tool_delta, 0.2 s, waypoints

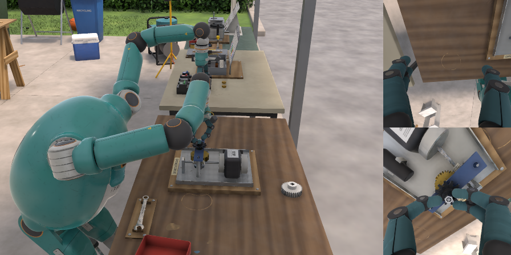R 32 699 1322, 0 100 0, -73 0 -68, 16, tips 0 -17 129, 12 16 130, -12 16 131. L 42 591 1666, 0 100 0, -21 0 -98, 126, tips 0 75 145, 12 -74 147, -12 -74 147. Base. Camera 829, 0 44 90, 100 0 0

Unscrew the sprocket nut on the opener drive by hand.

R500500500500500555501t500500500i500501500m500500500 L500499500 B500500500
